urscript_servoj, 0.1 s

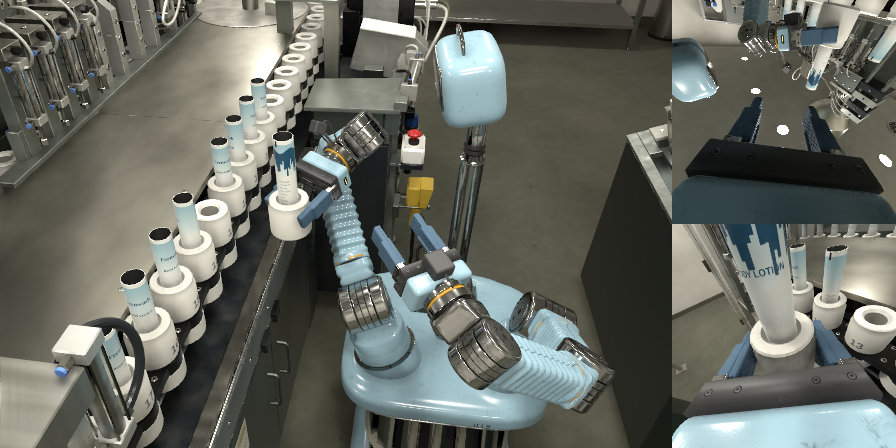R joints -14 -50 23 110 -59 80 -134, 206 -340 1048, 79 -53 -31, -56 -83 0, 75. L joints -9 62 96 51 16 77 -52, 331 -138 1117, -79 -56 24, 58 -82 0, 58. Torso joints 241. Camera 1021 -131 1650, -79 -12 -61, -15 99 0
servoj([-0.2404, -0.8664, 0.4052, 1.9218, -1.0239, 1.3908, -2.3404]) # right
rq_move(52) # right
servoj([-0.1570, 1.0885, 1.6747, 0.8931, 0.2787, 1.3508, -0.9131]) # left
rq_move(97) # left
set_torso([0.241])

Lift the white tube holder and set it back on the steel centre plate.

servoj([-0.1605, -0.8391, 0.3399, 1.8303, -1.1239, 1.4161, -2.3735]) # right
rq_move(79) # right
servoj([-0.1580, 1.0897, 1.6747, 0.8932, 0.2788, 1.3512, -0.9138]) # left
